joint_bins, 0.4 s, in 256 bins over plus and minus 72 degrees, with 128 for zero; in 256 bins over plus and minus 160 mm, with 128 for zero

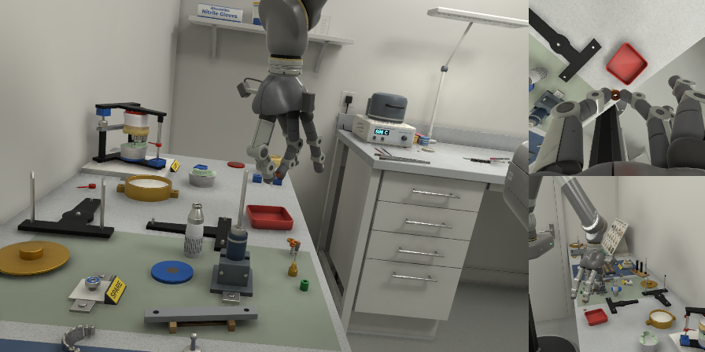R joints 31 31 5 111 -25 44 84, 498 -253 985, -4 -8 -100, -37 -92 9, 11, tips 0 -21 175, 30 94 176, 0 13 177, -30 98 175. Torso joints 852. Camera 293 502 1181, 28 -92 -26, -94 -32 13

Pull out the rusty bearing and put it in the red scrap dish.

134 142 128 120 125 121 124 0 128 128 128 128 128 128 128 128 128 128 128 128 128
